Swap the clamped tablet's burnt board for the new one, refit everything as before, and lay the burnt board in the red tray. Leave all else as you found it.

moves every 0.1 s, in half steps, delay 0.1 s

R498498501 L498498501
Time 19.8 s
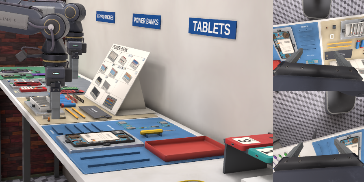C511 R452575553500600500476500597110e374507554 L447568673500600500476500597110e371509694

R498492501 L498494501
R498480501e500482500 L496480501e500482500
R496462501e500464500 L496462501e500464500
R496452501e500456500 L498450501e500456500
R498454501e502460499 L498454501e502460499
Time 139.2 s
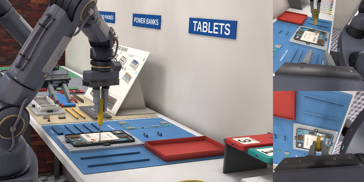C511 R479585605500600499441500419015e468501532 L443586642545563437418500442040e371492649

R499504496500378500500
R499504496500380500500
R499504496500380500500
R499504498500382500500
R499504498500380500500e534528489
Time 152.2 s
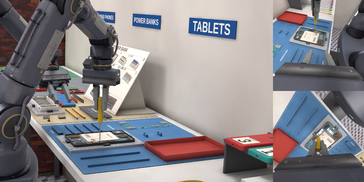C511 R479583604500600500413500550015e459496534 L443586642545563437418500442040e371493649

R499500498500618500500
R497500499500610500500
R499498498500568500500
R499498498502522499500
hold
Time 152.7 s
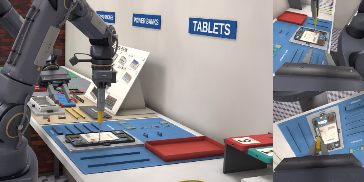C511 R479583604500600500481500598015e456494536 L443586642545563437418500442040e371493649

R499500496500500500500
hold
hold
R499500498500526500500
R499500498500552500500
R497502499500560500500
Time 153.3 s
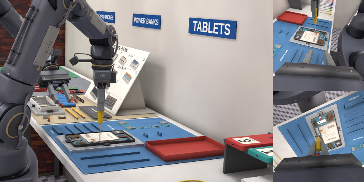C511 R479584604500600500501500600015e455494536 L443586642545563437418500442040e371493649

R497502499500560500500
R499504498500536500500
R499506498500504500500
R499506498500452500500
R499504498500406500500
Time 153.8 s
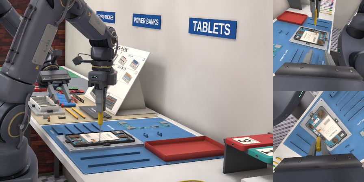C511 R479585604500600500522500598015e454494537 L443586642545563437418500442040e371493649

R499504498500388500500
R499504498500382500500
R497504499500382500500
R497504499500382500500
R499504496500380500500
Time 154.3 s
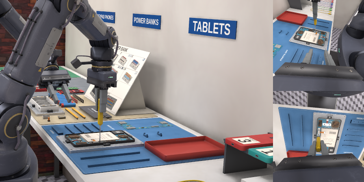C511 R479585605500600499426501568015e460496535 L443586642545563437418500442040e371493649

R499504496501380502500
R499504498500382500500
R497504499500380500500e530516493
R497504499500380500500
R497504499500380500500
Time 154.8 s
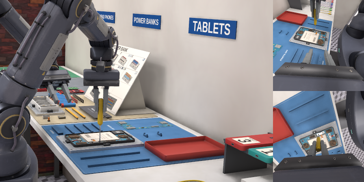C511 R479585605500600499407500464015e466499532 L443586642545563437418500442040e371493649

R497504497500382500500
R499504496500382500500
R499504496500380500500
R499504496500382500500
R499504496500380500500
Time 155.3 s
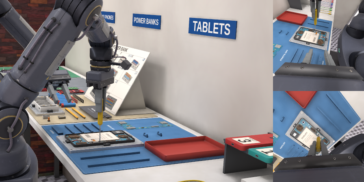C511 R478585604501600500491500400015e472503530 L443586642545563437418500442040e371493649

R499504496500382500500e535526491
R499504498500380500500
R499504498501380502500
R499504498501380502500
R499502496500396500500
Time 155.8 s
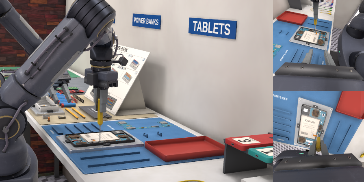C511 R479584604500600500590500457015e481510528 L443586642545563437418500442040e371492649

R499496496500474500500
R499490498500556500500
R497490499500598500500
R497494499502612499500
R497498499502618499500
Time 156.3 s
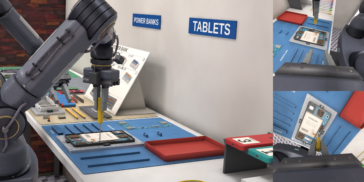C511 R479583604500600500563500423015e476506528 L443586642545563437418500442040e371492649

R497498499500618500500
R498498501500618500500
R500498500500618500500
R499498498500618500500
R499498498500618500500
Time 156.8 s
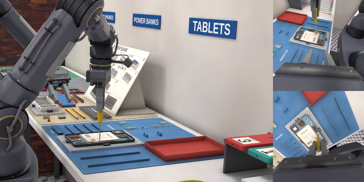C511 R479583604500600500469500405015e469501530 L443586642545563437418500442040e371492649

R500498500499618498500
R500500500500618500500e484492510
R499500498500620500500
R499498498500616500500
R499498498500616500500
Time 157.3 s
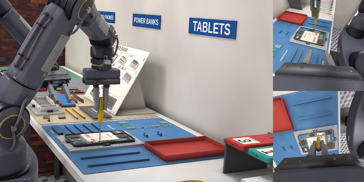C511 R479583604500600499401500486015e463498533 L443586642545563437418500442040e371493649

R499498498500620500500
R499498496500618500500
R499500496500616500500
R499500498500616500500
R499498498499610498500
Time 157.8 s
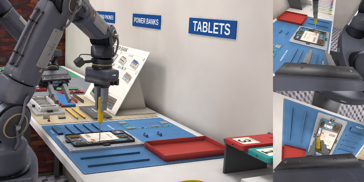C511 R479583604499600499454500589015e457495535 L443586642545563437418500442040e371493649

R499498498499566498500
R499498498502522499500
hold
hold
R497500499500524500500
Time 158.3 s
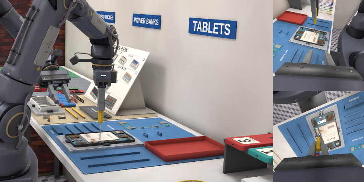C511 R479583604500600500483500598015e456494536 L443586642545563437418500442040e371493649

R497502497500550500500
R499504496500560500500
R499502498500556500500
R499504498500536500500
R497506499500506500500
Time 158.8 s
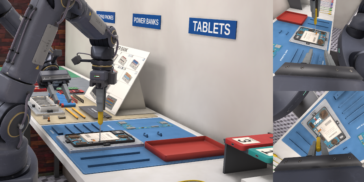C511 R479584604500600500526500597015e454493537 L443586642545563437418500442040e371493649

R499506498500456500500
R499504498500414500500
R499504498501394502500
R497504499500390500500
R497504499500392500500
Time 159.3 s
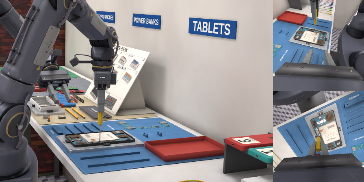C511 R479584604500600500466500594015e457495536 L443586642545563437418500442040e371493649

R497504499500392500500
R497504499501390502500e528512490
R499504496501390502500
R499504498500392500500
R497504499500392500500
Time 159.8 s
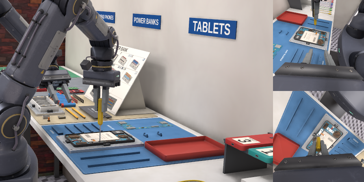C511 R479584605500600500401500511015e463497533 L443586642545563437418500442040e371492649

R497504499500392500500
R497504497500392500500
R497504497500390500500
R497504497500390500500
R497504497500390500500
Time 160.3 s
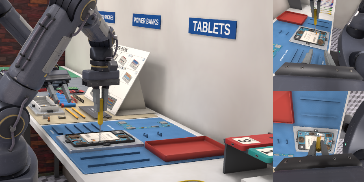C511 R478584605501600500430500428015e468500531 L443586642545563437418500442040e371492649

R499504496500392500500
R499504496498390501500
R499504496500388500500e531524491
R499504496500390500500
R499502496500400500500
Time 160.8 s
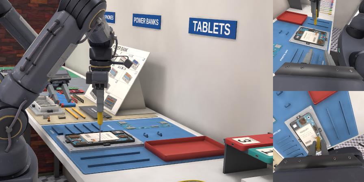C511 R478584604501600500524500403015e475505529 L443586642545563437418500442040e371493649

R499496496500436500500
R499490496500476500500
hold
R497494499
hold
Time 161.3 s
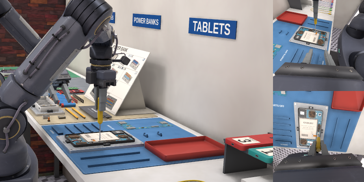C511 R478583604501600500559500419015e476506528 L443586642545563437418500442040e371493649

hold
hold
R499474498
R500448496
R506428481500508500500
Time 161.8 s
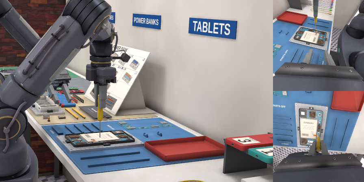C511 R478578604501600501559500419015e475505527 L443586642545563437418500442040e371493649

R513422459498518501500
R520442433500530500500
R528466413500540500500 L499500496502502499500
R530486403500546500500 L503504486508512499500
R530492403498546501500 L509510478516526496500
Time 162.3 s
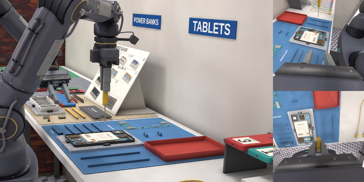C511 R485565585501600501532500405015e460498511 L443587641543564437416502445040e372493649

R532494403498546501500 L514514469523538494500
R532494403500546500500 L518518463527546492500
R532496401500546500500 L519520459530550493500
R532494403500546500500 L519520459531550493500
R532494401500546500500 L520520461531550491500
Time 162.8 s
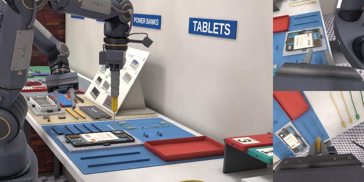C511 R494564559500600500488500401015e440493503 L448592631521578441402517488040e380493652

R530494403500546500500 L520520463529548491500
R532494401498546501500 L520520463530550493500
R532494403498544501500 L522518466530548493500
R532494403497544499500 L522518466529548491500
R530494403499546498500 L523520464531550491500
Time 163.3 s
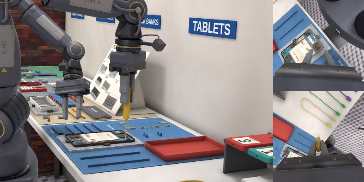C511 R504562530500600500444500417015e431492504 L455598621502593462412519543040e393494651

R528494413500542500500 L522518466531548491500
R526496420500538500500 L524518466531550491500
R517498443498526501500 L522518468529548491500
R510498464497518499500 L524518468530550493500
R503496486499508498500 L523514470528544494500
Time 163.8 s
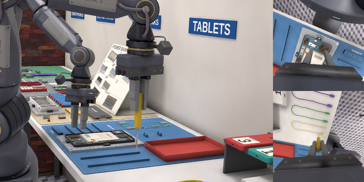C511 R509562514500600500424500435015e432492504 L461603612498599488440508579040e407494643

R499496496 L520514473523538494500
L512520485515526494500
L504524494506512498500
L500516500
L498504501
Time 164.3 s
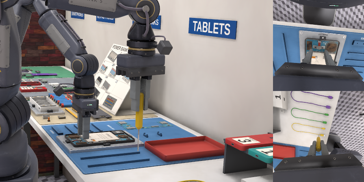C511 R509562513500600500423500436015e432492504 L465608608499600500457500590040e415496636

hold
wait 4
R496498501 L497500503
R497498503
hold
hold
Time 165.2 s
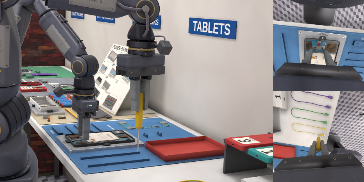C511 R509561513500600500423500436015e432492504 L465608609500600500457500590040e415496637

hold
L498502501501502497481
L497508499
L496508500
L498506501
L498502501
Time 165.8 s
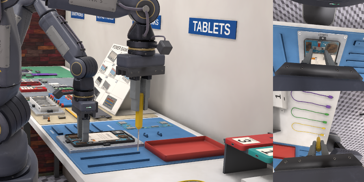C511 R509562513500600500423500436015e432492504 L465610609500600500458500591026e416496636

hold
hold
L498498501500500500479
hold
hold
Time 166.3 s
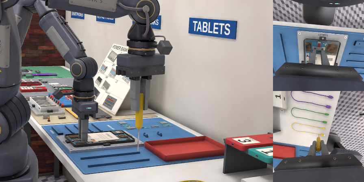C511 R509562514500600500423500436015e432492504 L465610609500600500458500591016e416496636

L498500501
hold
hold
L498496501
hold
L498494501
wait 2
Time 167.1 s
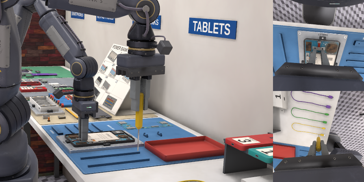C511 R509562514500600500423500436015e432492504 L465609609500600500458500591016e415496636

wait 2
L498492501
L496486501
L495478508500494500500
L492474520500486500500
L487482541500470500500
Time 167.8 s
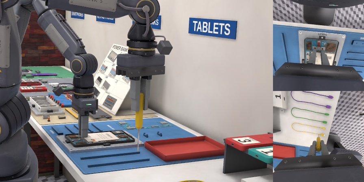C511 R509562513500600500423500436015e432492504 L464606610500600500455500589016e411495638

L482494560500456500500
L479498570500448500500
L478500572500446500500
L477500577500444500500
L479500576500444500500
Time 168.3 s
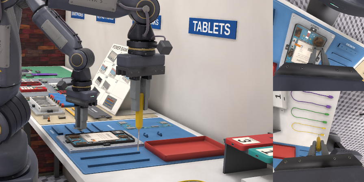C511 R509562514500600500423500436015e432492504 L460604627500600500421500561016e402493642

L478498572500446500500
L478500572500446500500
L479504565502450499500
L484512555502460499500
L490526531500476500500
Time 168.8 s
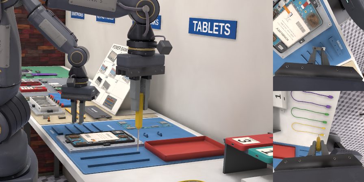C511 R509561514500600500423500436015e432492504 L455605646500600500401500516016e397493646

L496538512
R497498499 L498530501
L497516499
L497504499
hold
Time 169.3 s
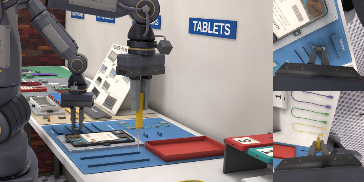C511 R509561514500600500423500436015e432492504 L454612649500600500400500509016e403494646

hold
hold
L498500501500500500510
L498500501500500500505
hold
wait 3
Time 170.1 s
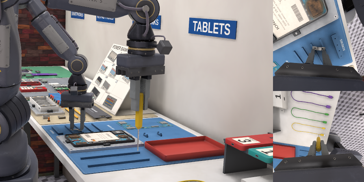C511 R509561514500600500423500436015e432492504 L454612649500600500400500509021e403494646

hold
hold
L497488499
L497478499
L499476498
L502478493500496500500
